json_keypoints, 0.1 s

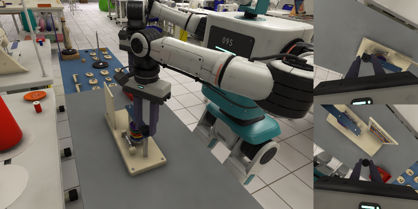R 413 -185 182, 0 1 -100, 51 -86 0, 28. L 485 75 147, 0 0 -100, 52 -85 0, 40. Base. Camera 673 502 532, -39 -75 -54, -90 44 4
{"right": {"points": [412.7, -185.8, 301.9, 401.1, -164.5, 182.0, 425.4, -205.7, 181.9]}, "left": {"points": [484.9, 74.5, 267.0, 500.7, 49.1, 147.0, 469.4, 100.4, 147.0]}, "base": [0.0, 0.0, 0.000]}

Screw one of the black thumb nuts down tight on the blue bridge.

{"right": {"points": [412.7, -185.7, 301.9, 408.0, -176.2, 182.0, 418.4, -193.9, 181.9]}, "left": {"points": [484.9, 74.4, 267.0, 510.6, 59.3, 146.9, 459.1, 90.4, 147.0]}}
